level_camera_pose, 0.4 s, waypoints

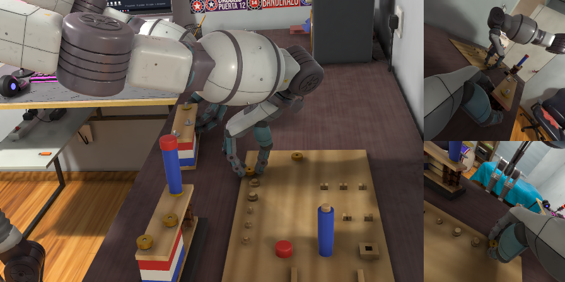R 27 604 1023, 0 100 0, -99 0 16, 18, tips 21 36 154, 34 75 155, 9 75 155. L -115 588 1265, -68 38 -63, -68 -1 73, 44, tips 22 -25 153, 30 -88 155, 6 -90 155. Base. Camera 634, -4 46 89, 100 10 0
R507651506500600500401500516018t500500500i500500500m500500500 L471647566432538437432499573044t500500500i500500500m500500500 B500500500

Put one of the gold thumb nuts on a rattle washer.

R503641507500600500400500505002t502514497i499492498m500496498 L471648566432538437432499573027t500493498i500504499m499503499
